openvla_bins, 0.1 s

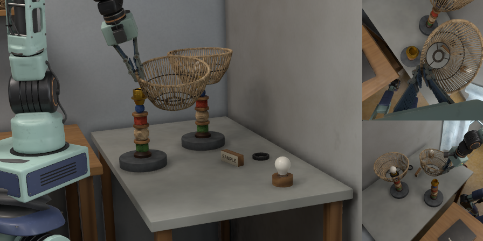R -132 -141 1837, 31 83 46, 95 -30 -10, 6. Base. Camera 1350, -4 -97 -24

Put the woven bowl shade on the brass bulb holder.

117 114 130 119 112 122 0 128 128 128
